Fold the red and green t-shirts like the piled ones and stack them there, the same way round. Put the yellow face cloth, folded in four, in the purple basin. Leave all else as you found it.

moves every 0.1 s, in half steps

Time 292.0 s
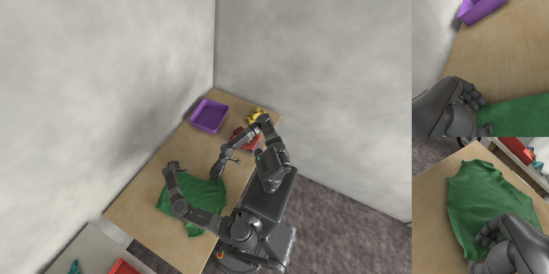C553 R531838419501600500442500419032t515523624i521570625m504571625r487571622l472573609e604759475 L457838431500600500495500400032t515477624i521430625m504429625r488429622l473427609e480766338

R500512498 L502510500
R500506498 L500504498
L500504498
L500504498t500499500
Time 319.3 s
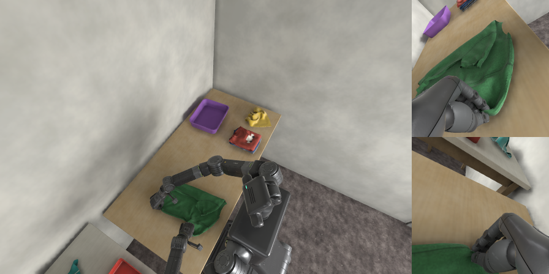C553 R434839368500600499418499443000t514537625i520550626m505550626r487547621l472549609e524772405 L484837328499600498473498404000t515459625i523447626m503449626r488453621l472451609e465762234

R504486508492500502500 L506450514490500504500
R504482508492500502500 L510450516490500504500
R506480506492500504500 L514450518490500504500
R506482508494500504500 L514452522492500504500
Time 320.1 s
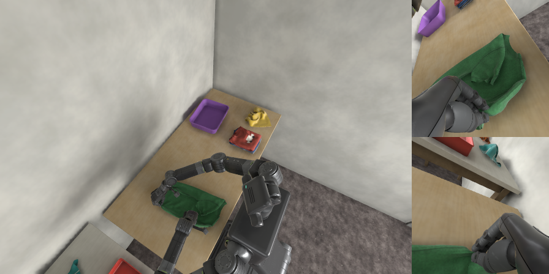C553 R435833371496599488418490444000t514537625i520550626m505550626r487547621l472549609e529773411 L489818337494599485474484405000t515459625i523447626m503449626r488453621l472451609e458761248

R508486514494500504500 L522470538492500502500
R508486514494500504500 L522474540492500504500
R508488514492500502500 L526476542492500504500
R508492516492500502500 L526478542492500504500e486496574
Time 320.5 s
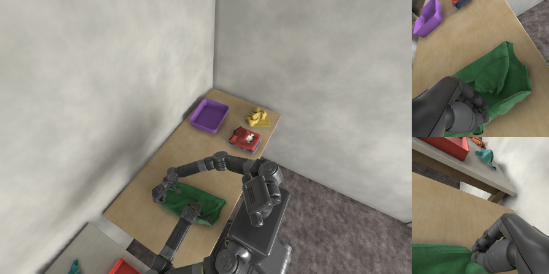C553 R436830374493598483418485445000t514537625i520550626m505550626r487547621l472549609e532774414 L494813346492597479474478406000t515458625i523447626m503449626r488453621l472451609e455762262

R508492516494500502500 L526484544492500504500
R508492516494500504500 L526492544492500504500
R508496516492500504500 L528498544492500504500
R508498516492500504500 L526502544492500504500
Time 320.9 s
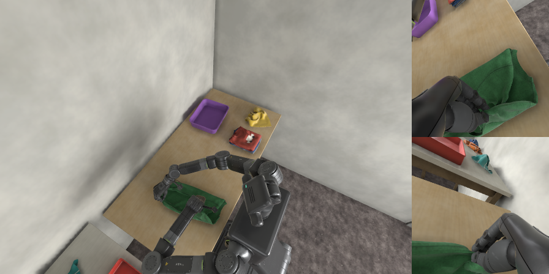C553 R437829377491597478418480446000t514537625i520550626m505550626r487547621l472549609e535775416 L499812355489596473475471408000t515458625i523447626m503449626r488453621l472451609e454763279

R508498516494500502500 L526504544492500504500
R508498516494500502500 L526506544492500504500
R506500516492500504500 L526512544492500504500
R506502514492500504500 L524516540492500504500
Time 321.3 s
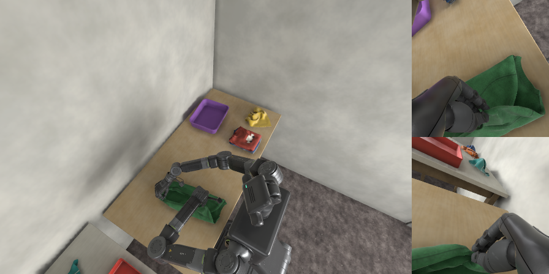C553 R438830381488596473419475447000t514537625i520550626m505550626r487547621l472549609e537777417 L504814364486593467476464410000t515458625i523447626m503449626r488453621l472451609e457764294

R508504512492500502500 L524522538492500504500
R506506510492500502500 L520530534492500504500
R506508510492500504500 L518536528492500504500
R506510508492500504500 L516540524492500504500
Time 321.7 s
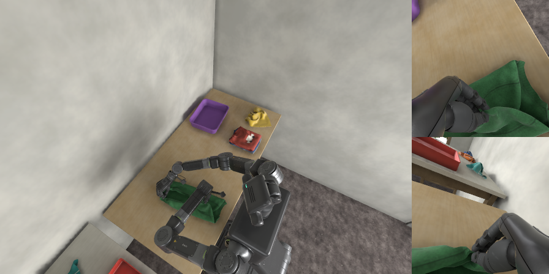C553 R440832383486593467420470449000t514537625i521550626m505550626r487547621l472549609e539780417 L508821371483590460477457412000t515458625i523447626m503449626r488453621l472451609e463767305

R504512506494500502500 L514542520492500504500
R502512504494500504500 L512544516492502504500
R504514502492500504500 L508546510492502504500e520510524
R504512502492500502500 L504544506492500502500
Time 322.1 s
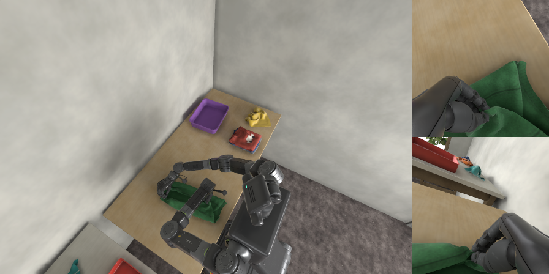C553 R440835384484591462420465450000t514537625i521550626m505550626r487547621l472549609e540782415 L510831374481587454478451416000t515458625i523447626m503449626r488453621l472451609e468770312

R502506500 L502526502
hold
hold
hold
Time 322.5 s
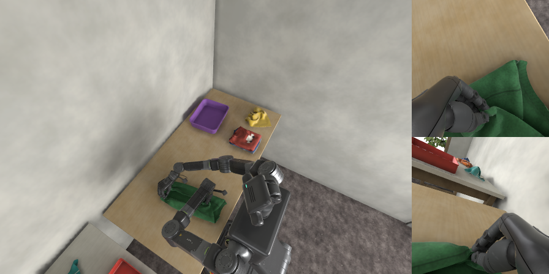C553 R440835384484591461420465451000t514537625i521550626m505550626r487547621l472549609e540783414 L510833374481586453478450416000t515458625i523447626m503449626r488453621l472451609e469771313

hold
R500498498
R500498496 L500498496
hold
R500498496
hold
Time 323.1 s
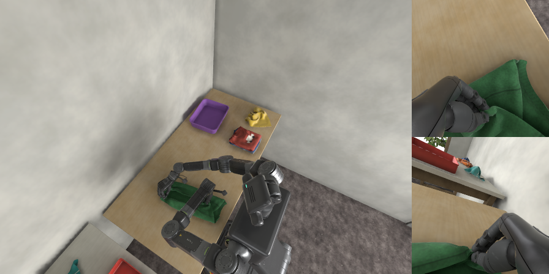C553 R440835384484591461420465451000t514537625i521550626m505550626r487547621l472549609e540783414 L510833374481586454478450416000t515458625i523447626m503449626r488453621l472451609e469771313

hold
hold
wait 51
R500496498506500498500t505534484i499482492m500492495r500501501l500502500 L502498498506500498500t504468484i496517492m501508495r499499501l500499500
R500494496512500496500t503517493i500496498m499502498r500509501l499508501 L502496498512500496500t502485493i497504497m501499498r499491501l499493501
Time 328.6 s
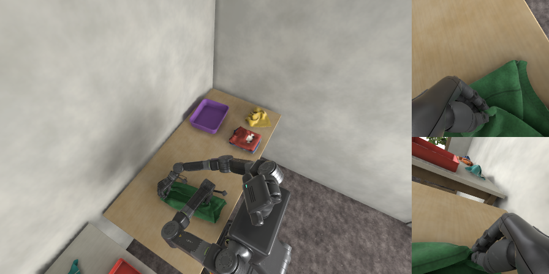C553 R440835384485592463420467450000t514537625i520551626m504550626r487548622l472549609e540783414 L510833374482588456477453415000t514458625i522446626m503449626r487452622l472451609e469771312

R500494496516500496500t501496498i501512500m499511500r500516501l499518501 L500494496514500496500t500508498i499491499m501491498r499484501l499483501
R500494496516500496500t501486500i501517500m500515500r500518501l500520500 L500496496516500494500t501518500i500486500m501486500r500481500l500480500
R500494496514500496500t501482500i500517499m500514499r501511500l501514499e492480514 L500496496516498494500t501521500i500485499m501486500l501487499
R500496496514500496500t500487501m500511500r501508499l501507499 L500496498514498496500t500514501i500490500m500488501r501491499l501494499
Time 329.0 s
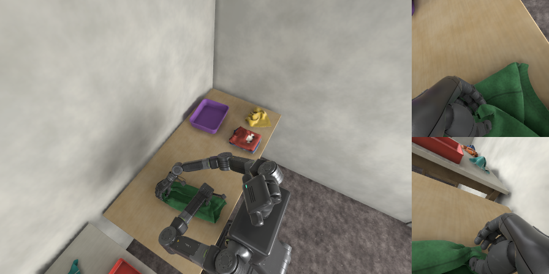C553 R440835384488596474419476447026t515526624i521568625m504566625r487566622l472569609e539779416 L510833374486593466477463410027t515474624i521431625m504434625r487433622l472432610e466773306

R500496498t500496500i500504500m500505500r500505499l501503500 L500496498508500498500t500505500i500497500m500495500l501496499
R502496498502500498500 Lr500498500
Ri500499500 Lt500499500i500501500
hold
hold
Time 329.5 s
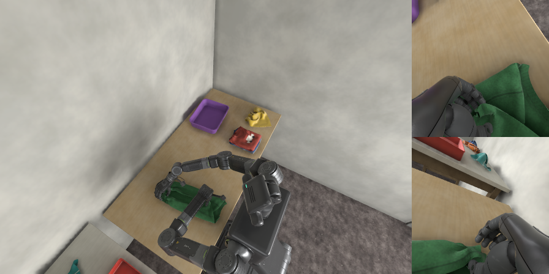C553 R440835384490597476419478446030t515524624i521569625m504569625r487570622l473572609e538778417 L510833374486594468476465409030t515476624i521431625m504431625r487430622l473428609e466773304

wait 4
R502498496
hold
hold
hold
R502496504508500496500 L506498506512500494500
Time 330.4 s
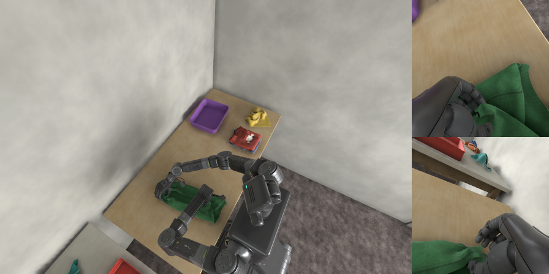C553 R440835384490597476419478446030t515524624i521569625m504569625r487570622l473572609e538778417 L510833374486594468476465409030t515476624i521431625m504431625r487430622l473428609e466773304

R504496510518500494500 L508498514522500490500
R506496512522500492500 L508496516526500488500
R508496512520500492500 L506496516528500488500
R508492514516500494500 L508496516522500492500
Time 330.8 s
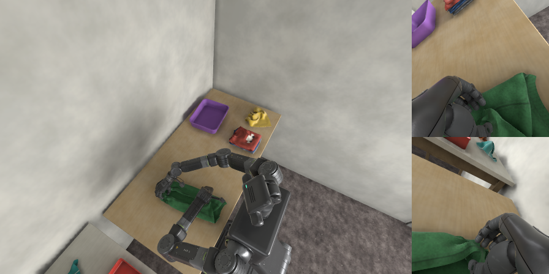C553 R441834387495599489418490444030t515524624i521569625m504569625r487570622l473572609e537774420 L512833379494599485474484405030t515476624i521430625m504431625r487430622l473428609e465777297

R506488514512500496500 L508492518516500494500
R506482510510500496500 L508486514512500494500
R504476504508500496500 L504480506510500496500
R502474498506500496500 L502476500508500498500
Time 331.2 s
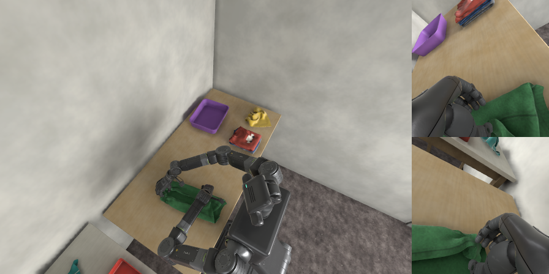C553 R442831389498600497418497444030t515524624i521569625m504569625r487570622l473572609e536770422 L514830382498600495473495404030t515476624i521430625m504431625r487430622l473428609e466778295

R502474498504500498500 L502476498506500498500
R502470498 L502476498
R504472498502500500500 L502476498502500498500
R502472498 L502474498504500500500e490488500
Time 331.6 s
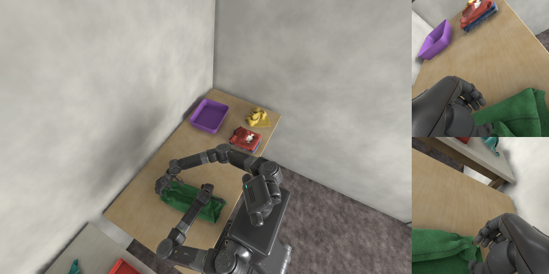C553 R442826389499600499417499444030t515524624i521569625m504569625r487570622l473572609e536767424 L514825382500600498473498404030t515476624i521430625m504431625r487430622l473428609e464777294

R502472498502500500500 L502476498
R502472496502500498500 L502476498502500498500
R502474496 L502476498
R502484498 L502484498
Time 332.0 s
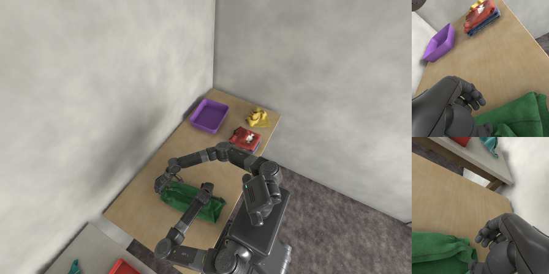C553 R443821389500600500417500444030t515524624i521569625m504569625r487570622l473572609e535765425 L514820382501600500473500404030t515476624i521430625m504431625r487430622l473428609e463775294

R502492500
hold
hold
B496498500
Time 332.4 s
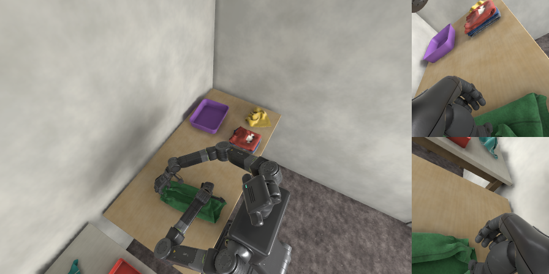C553 R443820389500600500417500444030t515524624i521569625m504569625r487570622l473572609e535765425 L514820382501600500473500404030t515476624i521430625m504431625r487430622l473428609e463775294

B485492501
B473485502
B466481502
B469483501
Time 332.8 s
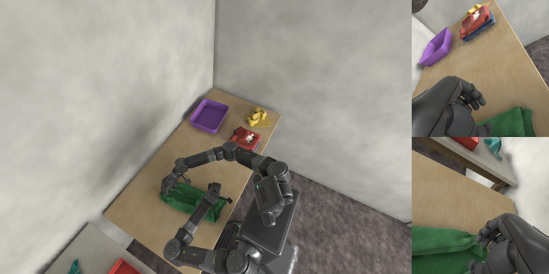C553 R456819388500600500418500443030t515524624i521569625m504569625r487570622l473572609e547765425 L528820381500600500474500404030t515476624i521430625m504431625r487430622l473428609e474775293

B481489500
hold
hold
hold
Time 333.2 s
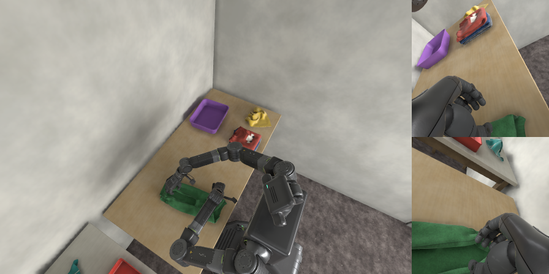C553 R458820388500600500418500443030t515524624i521569625m504569625r487570622l473572609e552765424 L530820381501600500474500404030t515476624i521430625m504431625r487430622l473428609e480774293

hold
hold
hold
hold
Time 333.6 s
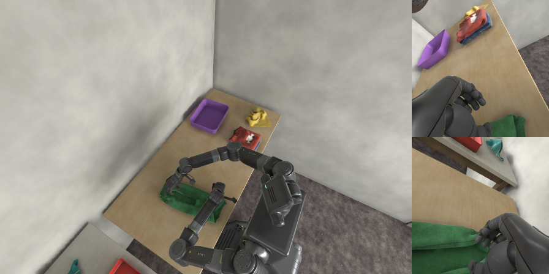C553 R460820388500600500418500443030t515524624i521569625m504569625r487570622l473572609e552765425 L531820381500600500474500404030t515476624i521430625m504431625r487430622l473428609e479775293

hold
hold
hold
R530490500500504500500t500498500i500502500m500502500r500502500l500502500 L494494474500488500500t500502500i500498500m500498500r500498500l500498500
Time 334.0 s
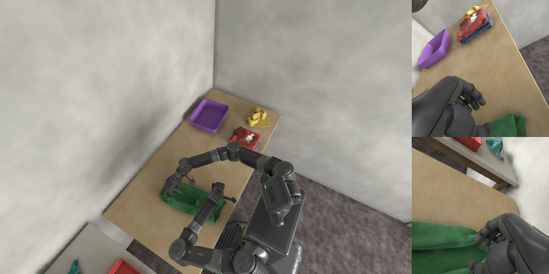C553 R459820388500600500418500443030t515524624i521569625m504569625r487570622l473572609e552765425 L530820381501600500475500403030t515476624i521430625m504431625r487430622l473428609e479775293

R556482504500508500500 L486492452500476500500
R566480504500510500500 L482494444500472500500
R566482502500510500500 L482494446500474502500
R566488500500510500500 L482496450500474502500
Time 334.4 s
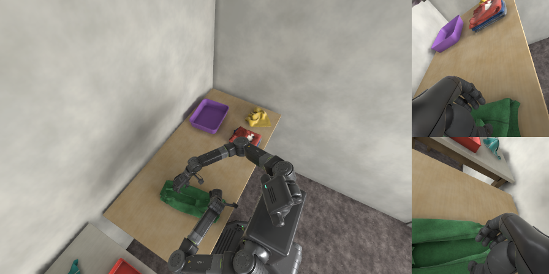C553 R473816389500600500414500450034t515522624i521571625m504571625r487572622l473573609e563765433 L526819369500600500494500400034t515478624i521429625m504429625r487428622l472426609e479777282

R566490498500510500500 L484498456500474500500
R564492496500508498500 L488498460500474500500
R566494496500508498500 L490498462500476502500
R566496494500510500500 L492500466500478502500
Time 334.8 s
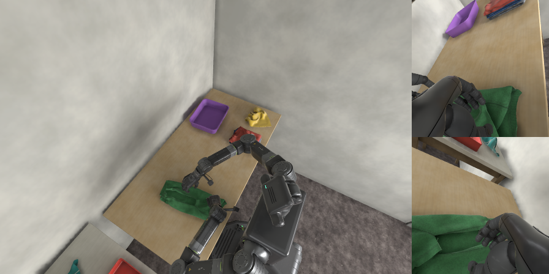C553 R487815388500600501410500456034t515522624i521571625m504571625r487572622l473573609e574765439 L523819361500600501513501401034t515478624i521429625m504429625r487428622l472426609e481780273

R566496494500510500500 L492500470500480500500
R566498492498508498500 L494500472498482500500
R566500492500506498500e548496516 L494502474498484500500e504502482
R566502490500506500500e548496514 L496504476500486500500e504502482
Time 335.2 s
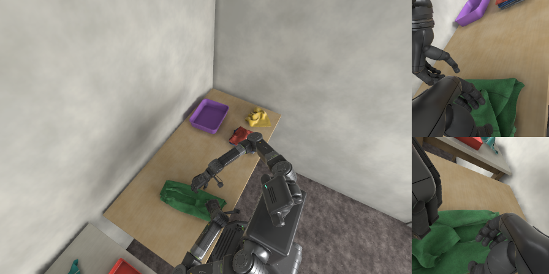C553 R502815387500600500408500462034t515522624i521571625m504571625r487572622l473573609e585765443 L521819355500600500526500404034t515478624i521429625m504429625r487428622l472426609e482782268

R566502490500508500500 L496504478500488500500
R566502488500508500500 L496504478500488500500
R564504488500508498500 L496506478500486500500
R564504486500508498500 L498506480500484500500
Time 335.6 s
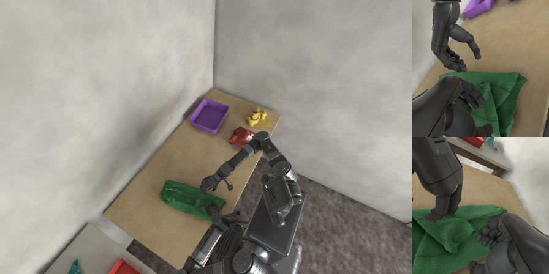C553 R516816384500600500405500467034t515522624i521571625m504571625r487572622l473573609e596766444 L520820351500600500536500407034t515478624i521429625m504429625r487428622l472426609e484783263

R562506486500508500500 L498508482500484500500
R562508480500508500500 L498512486500484500500
R558512476500510498500 L498514490500484502500
R554524474500508498500 L500518494500486502500
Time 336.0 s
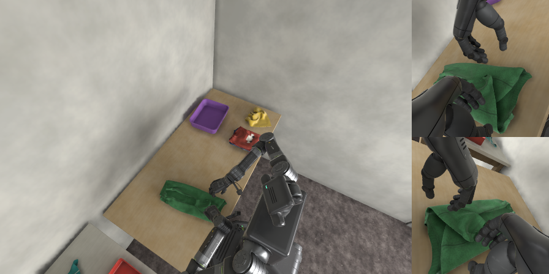C553 R529818380500600500403500474034t515522624i521571625m504571625r487572622l473573609e606767444 L520823348500600501547501412034t515478624i521429625m504429625r487428622l472426609e487786261

R546534474500506500500 L500520494498490500500
R536546478500506500500 L500524496500492500500
R526550484500506500500 L500524498500492500500
R514534492 L500516500
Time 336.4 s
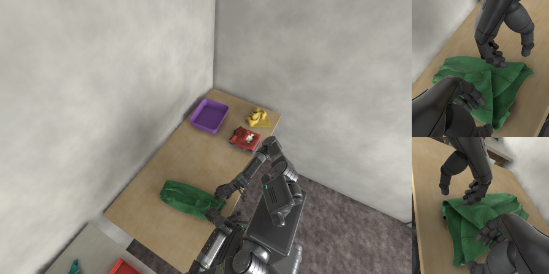C553 R536828375500600500402500478034t515522624i521571625m504571625r487572622l473573609e612773440 L520828348500600500552500415034t515478624i521429625m504429625r487428622l472426609e490789260

hold
R498500498 L500500500
hold
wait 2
R498500502
